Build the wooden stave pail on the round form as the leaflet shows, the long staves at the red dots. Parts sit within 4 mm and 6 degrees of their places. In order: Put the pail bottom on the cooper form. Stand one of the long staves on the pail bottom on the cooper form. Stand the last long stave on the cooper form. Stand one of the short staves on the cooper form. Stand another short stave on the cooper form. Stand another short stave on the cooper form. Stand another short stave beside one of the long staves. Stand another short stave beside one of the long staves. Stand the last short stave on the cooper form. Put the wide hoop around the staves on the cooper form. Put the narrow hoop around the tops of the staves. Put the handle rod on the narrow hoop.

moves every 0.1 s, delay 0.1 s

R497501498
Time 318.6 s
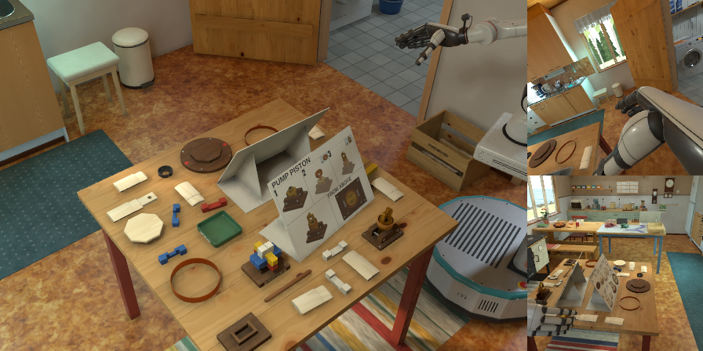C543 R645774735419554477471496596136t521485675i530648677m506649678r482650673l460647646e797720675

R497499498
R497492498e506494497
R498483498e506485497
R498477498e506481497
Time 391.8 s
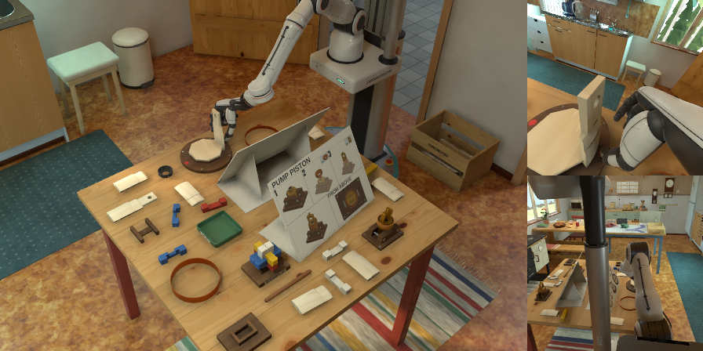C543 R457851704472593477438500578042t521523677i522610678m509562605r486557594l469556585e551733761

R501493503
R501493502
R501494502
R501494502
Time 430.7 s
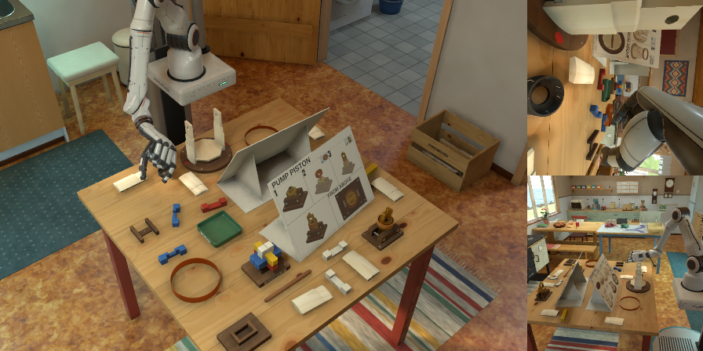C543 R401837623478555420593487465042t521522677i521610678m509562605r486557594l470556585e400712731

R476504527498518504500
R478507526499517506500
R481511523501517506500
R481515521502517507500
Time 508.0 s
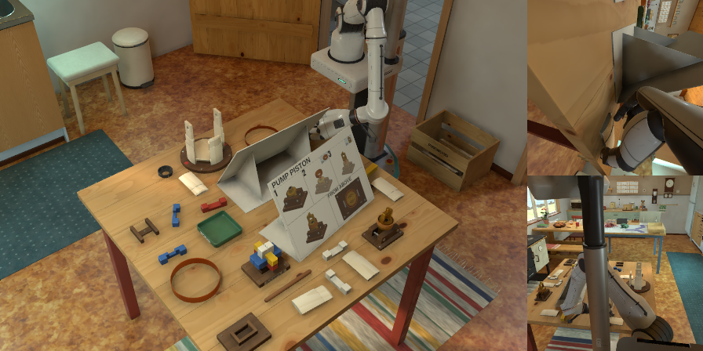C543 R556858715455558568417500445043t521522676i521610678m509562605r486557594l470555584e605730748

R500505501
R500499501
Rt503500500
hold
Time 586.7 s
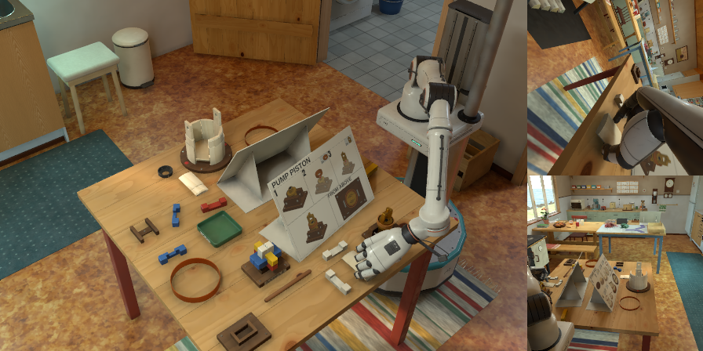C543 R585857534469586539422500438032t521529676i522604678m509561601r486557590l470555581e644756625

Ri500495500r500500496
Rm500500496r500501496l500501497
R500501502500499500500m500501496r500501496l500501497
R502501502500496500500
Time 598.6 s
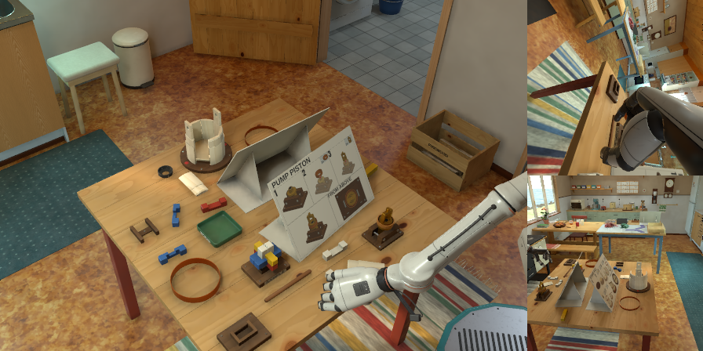C543 R552835488477582553406496466042t521523677i521610678m509562606r486557593l469555585e677720499

B521568464
B521568464
B521570463
B522572462
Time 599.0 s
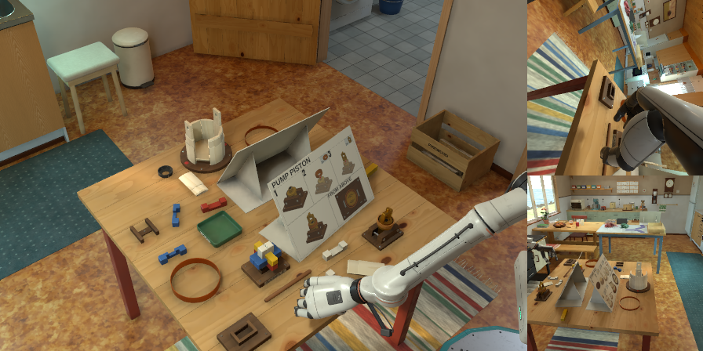C543 R536835482484582555403496477042t521523677i521610678m509562606r486557593l469555585e661720479

B522571463
B521571463
B521572462
B522570463
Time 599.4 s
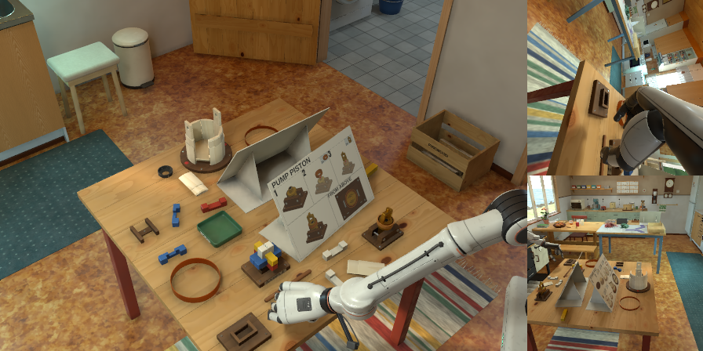C543 R518835478490582557401496488042t521523677i521610678m509562606r486557593l469555585e642720460

B522570463
B521569464
B520568464
B521569464
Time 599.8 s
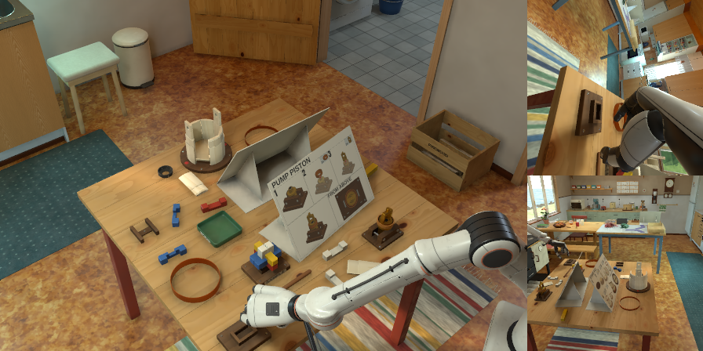C543 R500835476497582558400496500042t521523677i521610678m509562606r486557593l469555585e621720444

B520567465
B520565466
B519562467
B519562467
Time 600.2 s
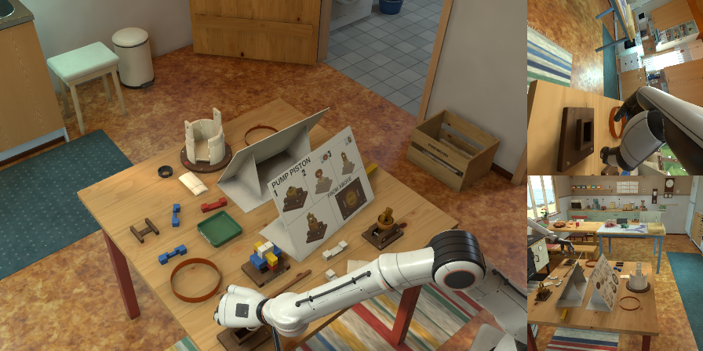C543 R483835475503582558401496510042t521523677i521610678m509562606r486557593l469555585e600720431

B517560468
B516557470
B516553472
B516551473
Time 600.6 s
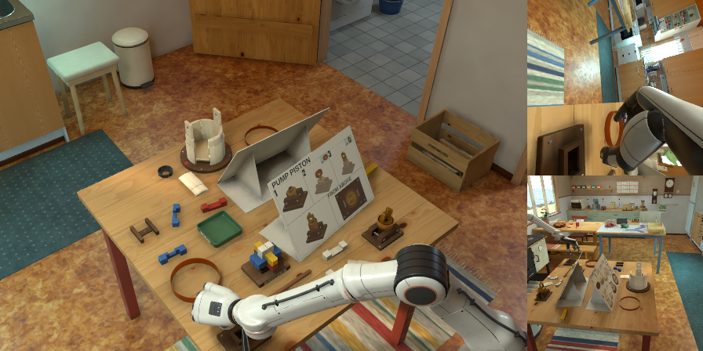C543 R468835477508582557402496520042t521523677i521610678m509562606r486557593l469555585e580720421

B515550474
B513547476
R502498500 B512544477
B511539479
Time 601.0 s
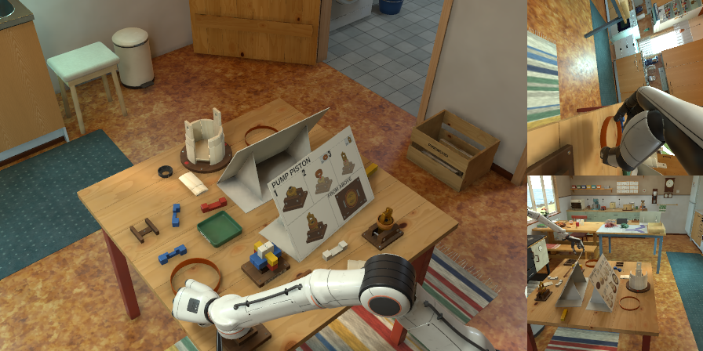C543 R455835479513582556404496527042t521523677i521610678m509562606r486557593l469555585e563720415

B511536481
B510532483
B508529485
B507525487
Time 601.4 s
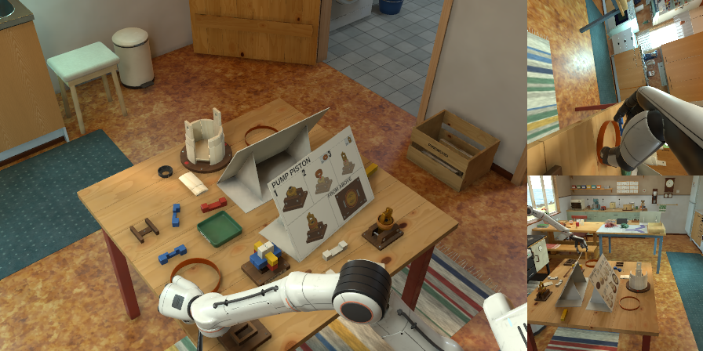C543 R447835482516582555406496533042t521523677i521610678m509562606r486557593l469555585e550720411

B506522488
B505518491
B504514493
B503510495
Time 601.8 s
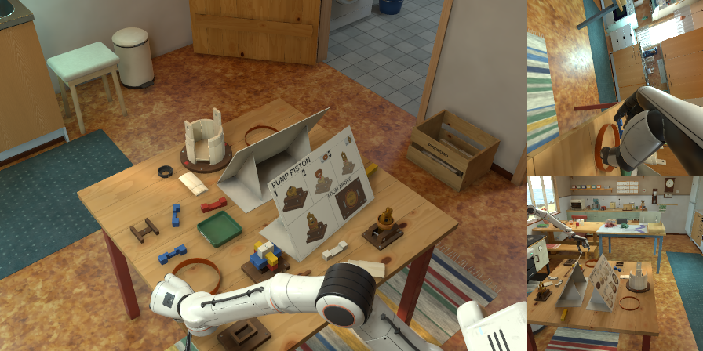C543 R442835483518582555407496536042t521523677i521610678m509562606r486557593l469555585e542720409

B501506497
hold
hold
hold
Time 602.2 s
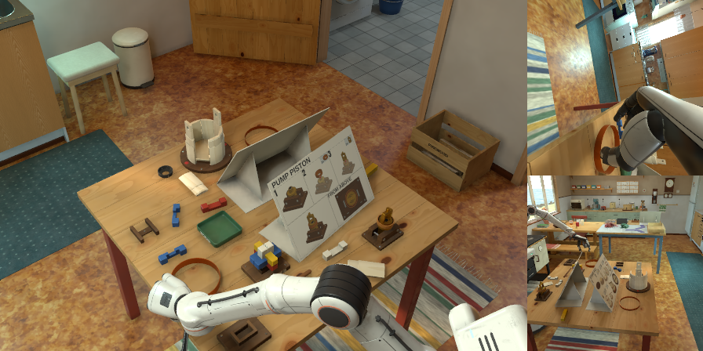C543 R441835483518582555407496537042t521523677i521610678m509562606r486557593l469555585e539720409

hold
R502499500
R508498503500502500500i500501500
R517498506500505500500
R530498510499509500500
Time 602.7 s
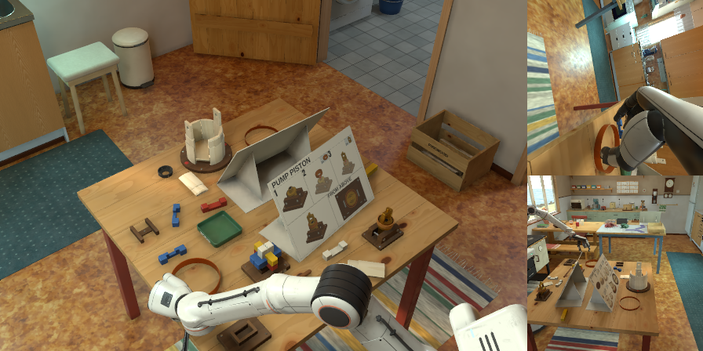C543 R442835484519582555407496538042t521523677i521610678m509562606r486557593l469555585e540720409

R541497515499512499500
R552496518499516498500
R561496519499520498500
R566495518499521498500
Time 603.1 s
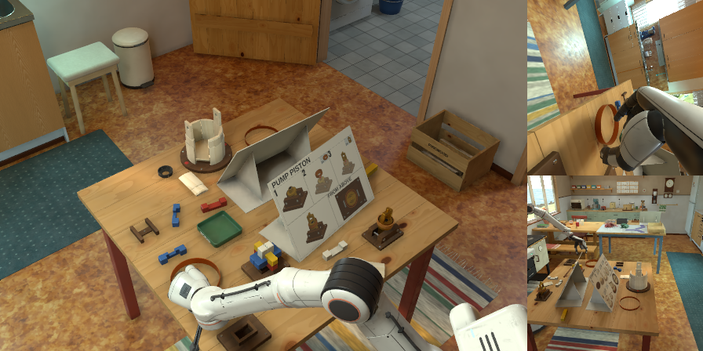C543 R459835489529582549415497553042t521523677i521611678m509562606r486557593l469555585e545716409

R567495516499522498500
R567495514499522498500
R568495513499523497500
R567494513500524496500
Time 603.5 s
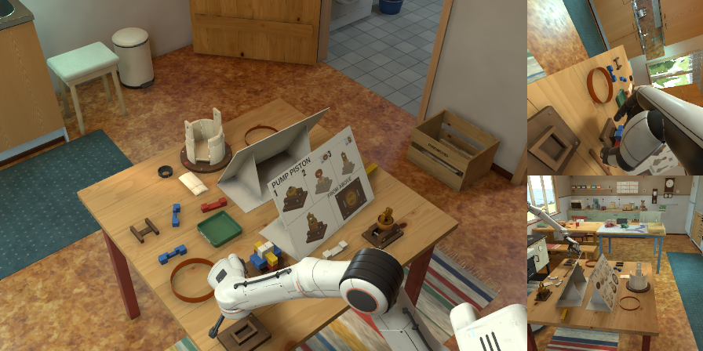C543 R489833496543583536437499577042t521523677i521611678m509562606r486557593l469555585e554710410

R566495515500524495500
R567497518500523495500
R566499522501521493500
R564502526501518491500
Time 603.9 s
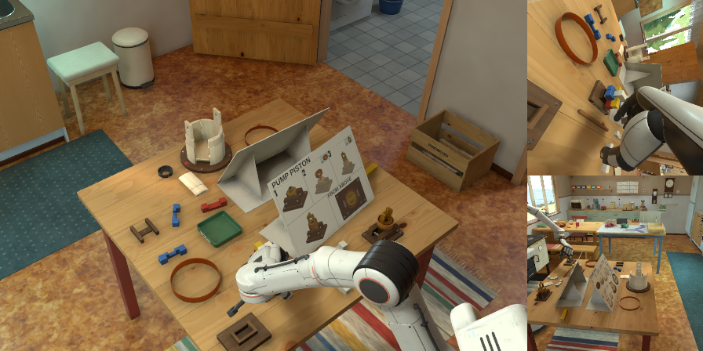C543 R519831501556581518467502594042t521523677i521611678m509562606r486557593l469555585e560708413

R561506529501516490500
R560509533501515489500
R557513535501513489500
R555517537502511489500
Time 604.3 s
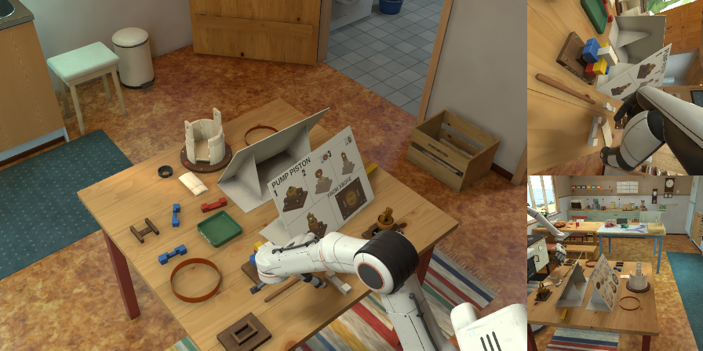C543 R546834513568573502493504600042t521523677i521611678m509562606r486557593l469555585e561712424

R553521537502510489500
R547525535502509490500
R540528531502508491500
R530527523503506493500
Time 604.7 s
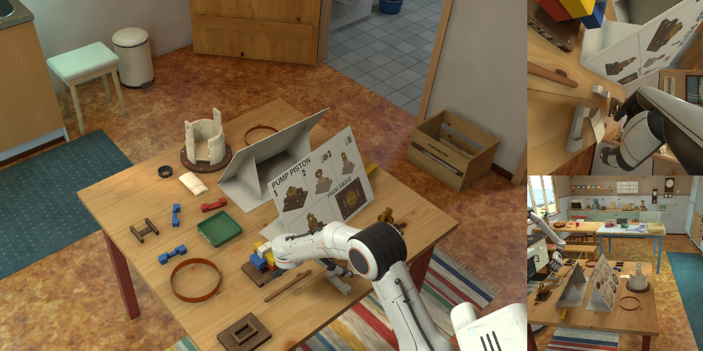C543 R569842528577563490510504599042t521523677i521611678m509562606r486557593l469555585e560724440

R519523515503503496500
R509515508
R503509502501499499500
R501504500
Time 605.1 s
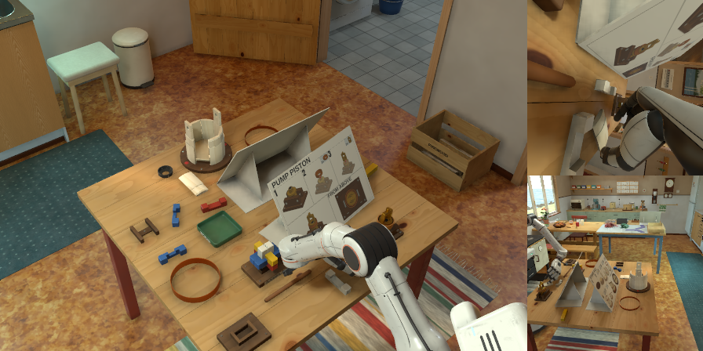C543 R579852536580558485518501598042t521523677i521611678m509562606r486557593l469555585e560735450

hold
hold
hold
hold
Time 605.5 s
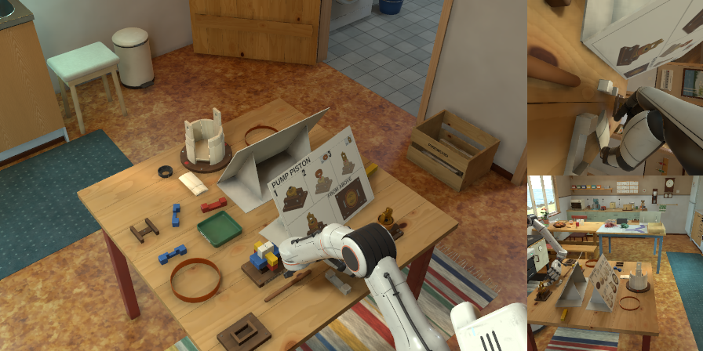C543 R579853536581557486517500599042t521523677i521611678m509562606r486557593l469555585e560736450

hold
R499499499
hold
hold
R500499499
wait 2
R501501500500501500500
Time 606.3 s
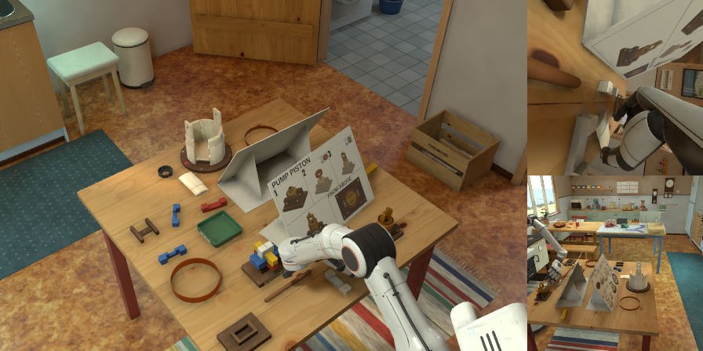C543 R579853536581558486517500599042t521523677i521611678m509562606r486557593l469555585e559736450

R501504501
R502505501
R502505500
R501505500
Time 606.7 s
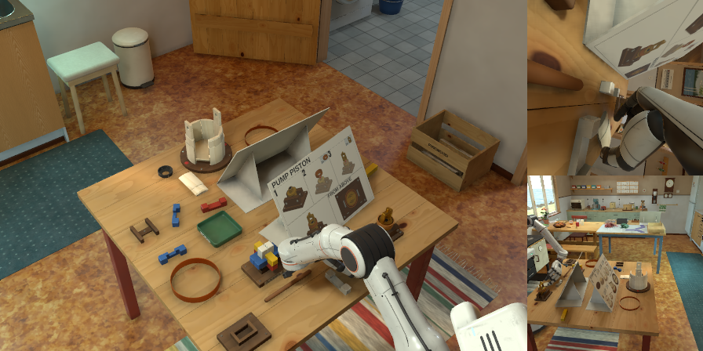C543 R579855536581557486518500598042t521523677i521611678m509562606r486557593l469555585e559738451

R500505500
R500504500
R501504499
R501505499
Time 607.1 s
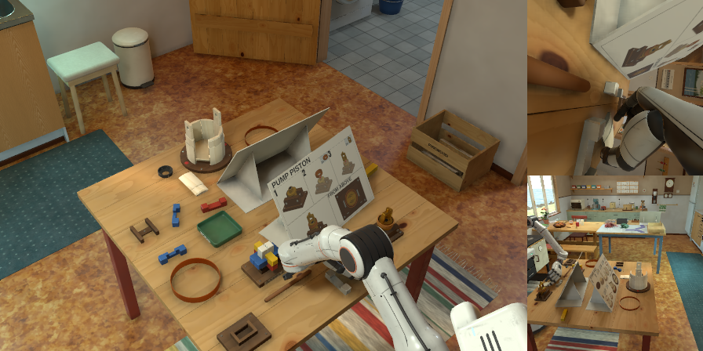C543 R579857537581557486518500598042t521523677i521611678m509562606r486557593l469555585e559740452

R501506499
R500505499
R501499499t501499500
R501498499
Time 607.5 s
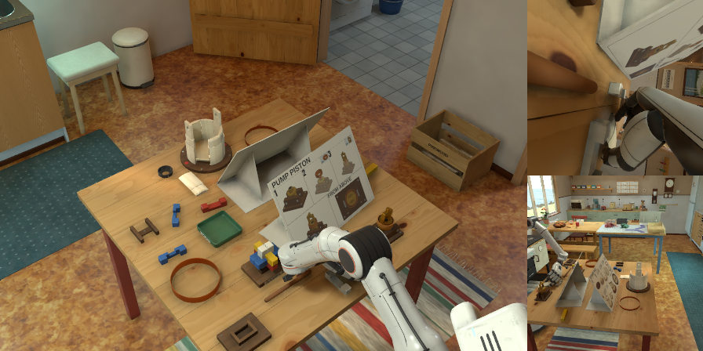C543 R579859537581557486518500598042t519523677i520611678m509562606r486557593l469555585e558741453

Rt502499500
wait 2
Rt502500500
Rt501501500
Rt501507500i500494500
Rt500513500i500489500
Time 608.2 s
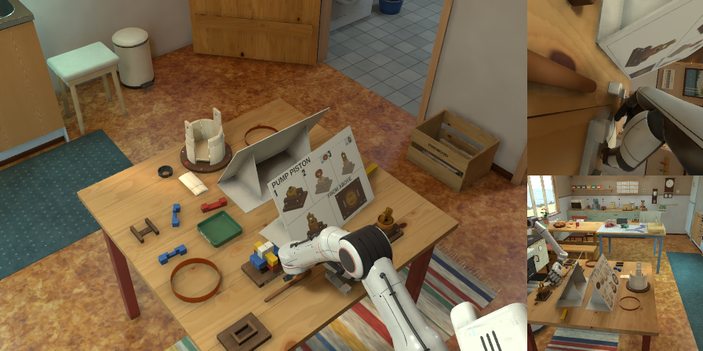C543 R579859536581557486517500598043t521522677i521611678m509562606r486557593l469555585e559741453

Ri500488500
Rt501503500i501497500m500500499
Rt502513497i502486497m500500496r500501497l501501497
Rt503525494i503475494m500499495r500500496l501501496
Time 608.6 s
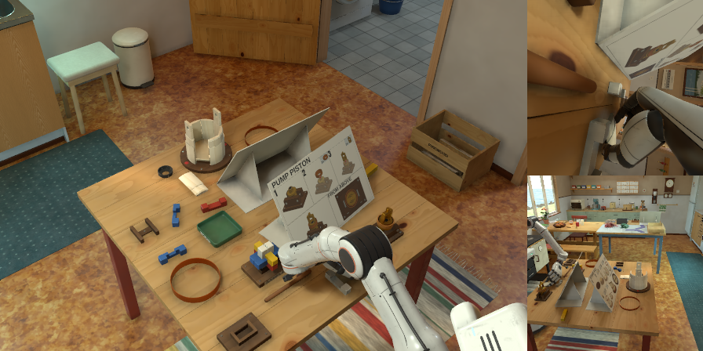C543 R579859536581557486517500598033t520529677i521605678m509562605r486557593l469555585e559741453

Rt503530492i503471492m500500495r500500496
Rt503532492i504469492m500500495r500500496l501501496
Rt503532492m500500496r500500496
Rm500500496r499500496l501501497
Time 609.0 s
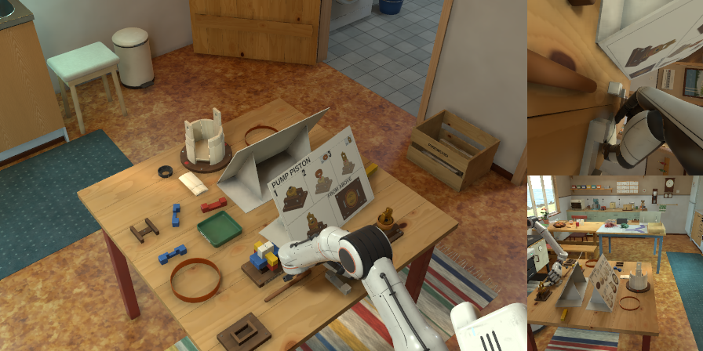C543 R579859536581557486517500598031t521530676i521603678m509562598r486557588l470557579e559741453

Rm500500496r499501496l500501497
Rm500500496r500501496l500501497
Rm500500496r500501496l500501497
R500497499
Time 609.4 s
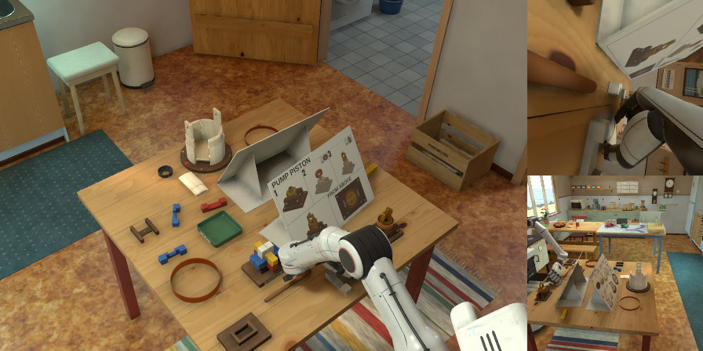C543 R579859536581557486517500598031t521530676i522603678m509562593r486558583l470558575e559741453

R500493499m500501497r499502498l500501497
R497484498500500501500
R492474496499499504500m500502498r500502498
R483463492497498507500
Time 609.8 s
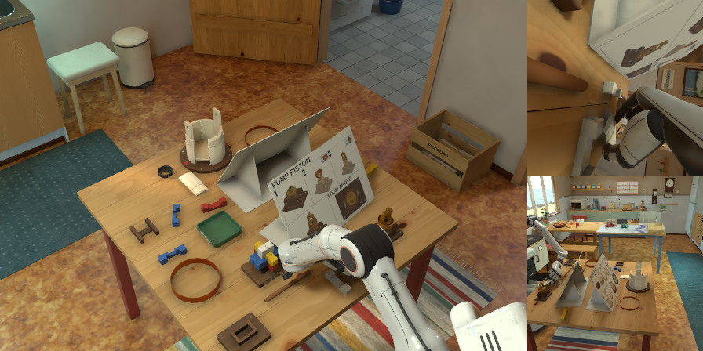C543 R578854536580558486517501599031t521530676i522603678m509563590r486559580l469559572e559738451

R475456488495498510500r500502499
R467452485494499512500
R460451483492499514500
R459457483492498513500
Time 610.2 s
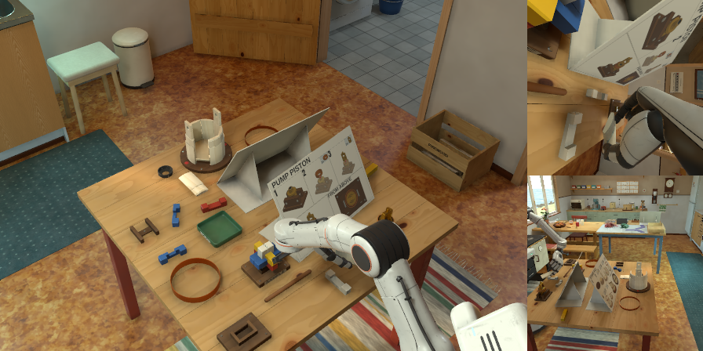C543 R565836530570569484513510599032t521530676i522603678m509564589r486561579l469559572e563723440

R463464486492497510500
R471473489494497507500
R481481492496498505500
R491489495497499503500
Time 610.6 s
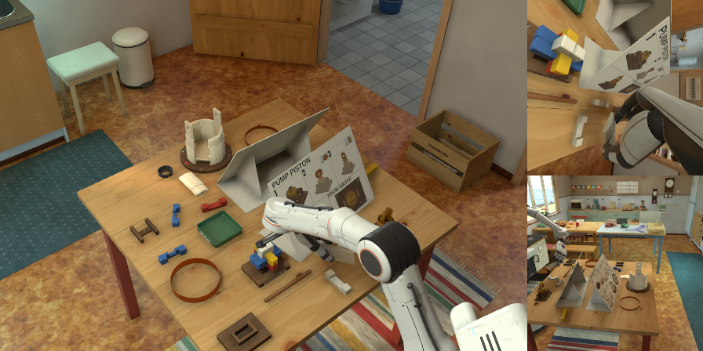C543 R550822525562576481505520598032t521530676i522603678m509564589r486561579l469559572e565715431

R497496498
hold
hold
hold
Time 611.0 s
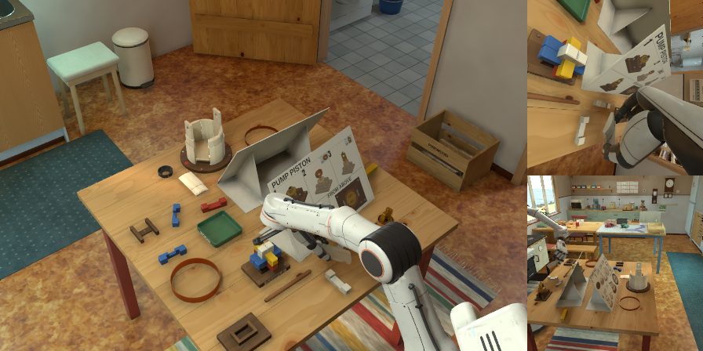C543 R548821524561577480504522597032t521530676i522603678m509564589r486561579l469559572e565714430

R501499499
hold
B500502499
B501505496
B502509494
B502513492
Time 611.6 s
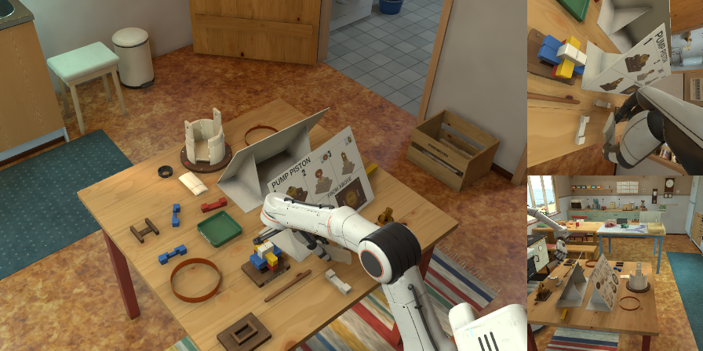C543 R548821524560577479505522597032t521530676i522603678m509564589r486561579l469559572e564714430

B502517489
B503520487
B504522485
B504526483
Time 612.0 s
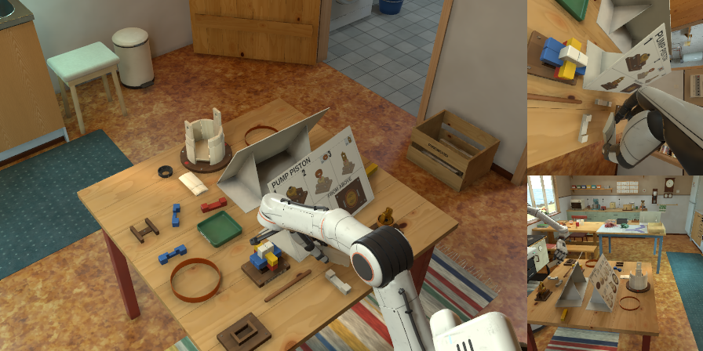C543 R546821521560577477509522597032t521530676i522603678m509564589r486561579l469559572e560714428

B505530481
B506534477
B506536476
B506539475
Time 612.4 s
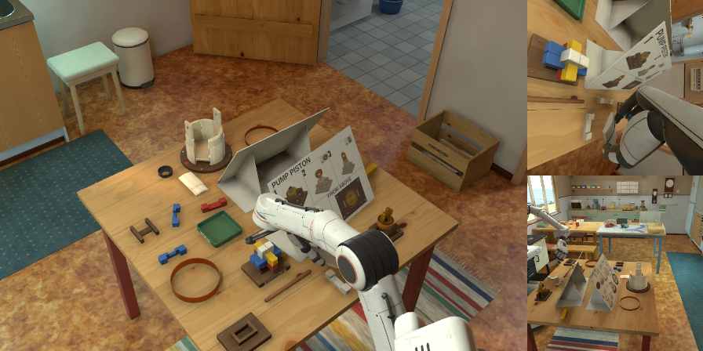C543 R544821519558577473515523596032t521530676i522603678m509564589r486561579l469559572e552713424

B507541473
B508545470
B509548468
B509550467
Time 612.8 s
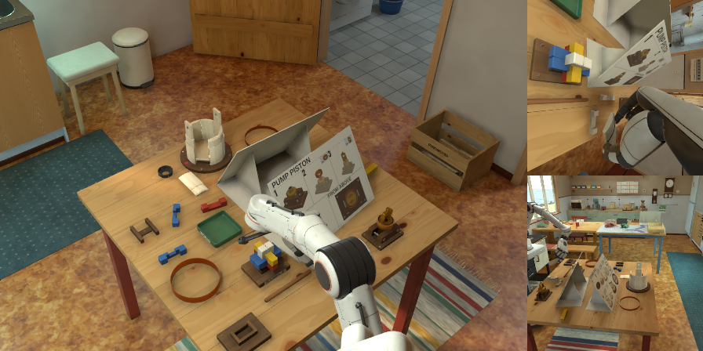C543 R540821514555577468523523595032t521530676i522603678m509564589r486561579l469559572e540713419

B510553465
B510555463
B511558461
B511559461
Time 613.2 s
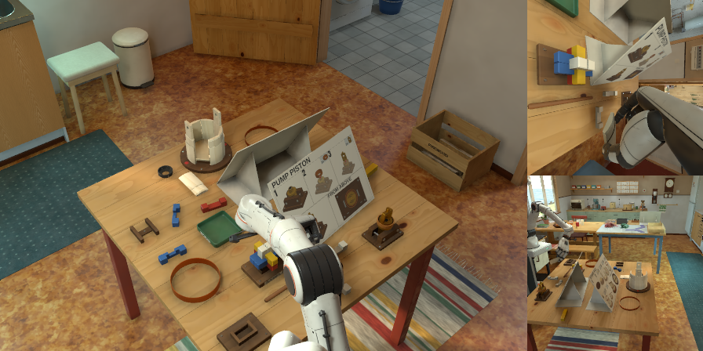C543 R534821510552577462533523591032t521530676i522603678m509564589r486561579l469559572e525713415

B512562459
B512563458
B512566456
B512567456
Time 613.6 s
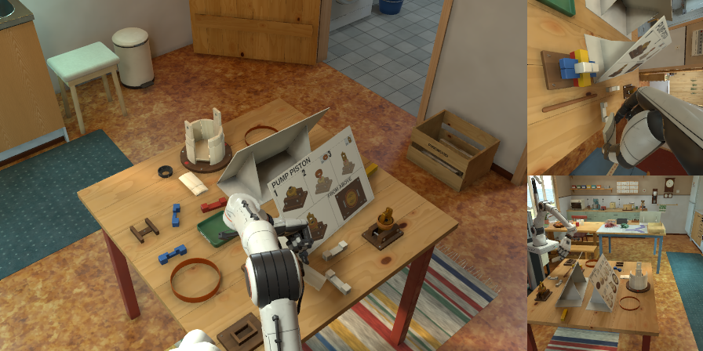C543 R526821506546577456545523587032t521530676i522603678m509564589r486561579l469559572e506713412

B512567455
B513569454
B515571453
B516573452
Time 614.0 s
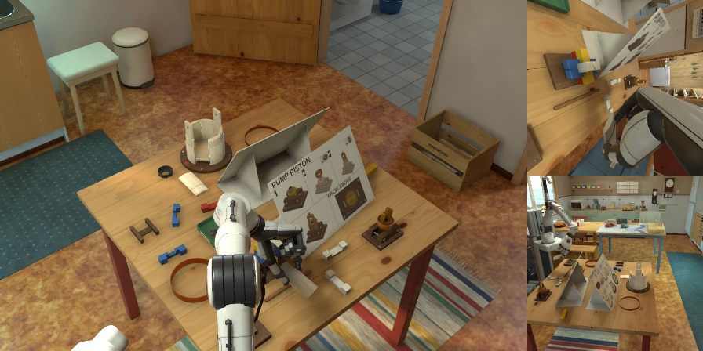C543 R520820500539577450557522579032t521530676i522603678m509564589r486561579l469559572e486713412

B515574451
B513572452
B513572451
B514572451
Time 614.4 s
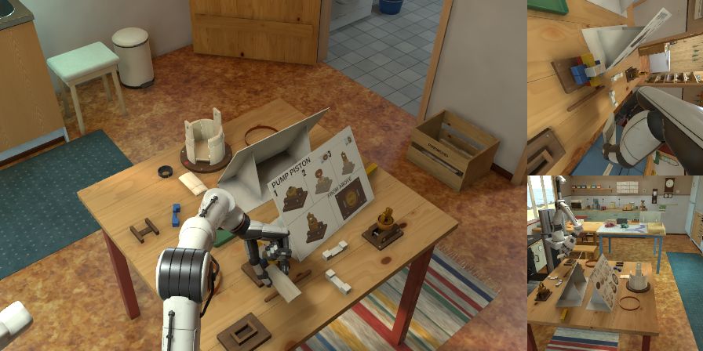C543 R509820498532577445568522570032t521530676i522603678m509564589r486561579l469559572e463714417

B514574451
B514573452
B514573451
B514574450
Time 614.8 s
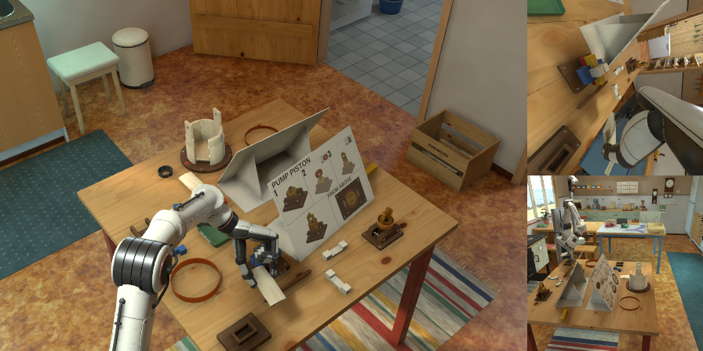C543 R500821497523577441577523559032t521530676i522603678m509564589r486561579l469559572e442714423

B514572452
B515576454
B515573454
B514570453
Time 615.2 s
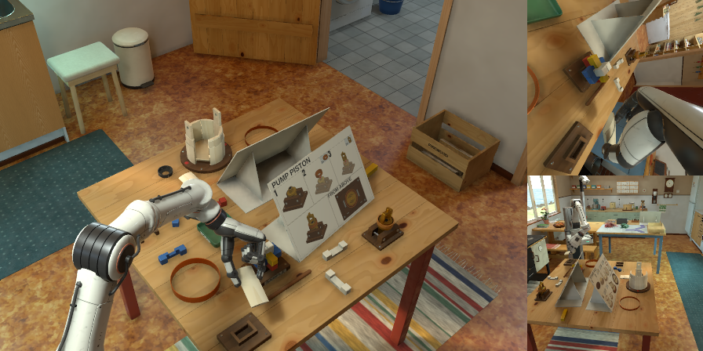C543 R489820497514577438585522547032t521530676i522603678m509564589r486561579l469559572e421714433

Rt504532492 B513568453
B513567454
B512565456
B512564457
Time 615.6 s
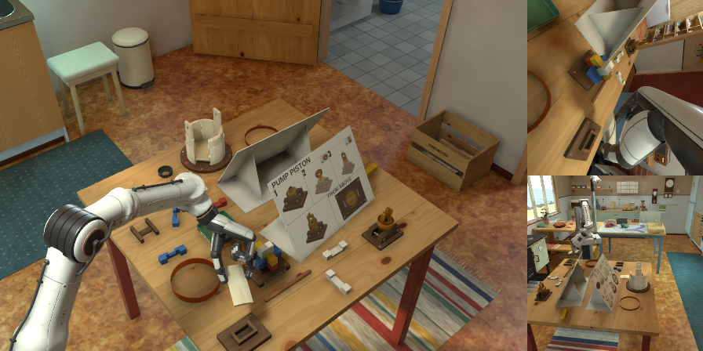C543 R481820498505577436591522534032t522530677i522603678m509564589r486561579l469559572e404714445

B513563458
B511561459
B510559461
B510556463
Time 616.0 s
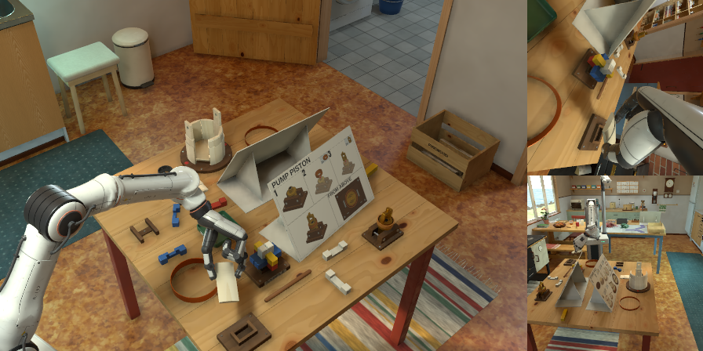C543 R473820501497577436595522522032t522530677i522603678m509564589r486561579l469559572e390714457

B510554464
B509551465
B509549467
B508546470
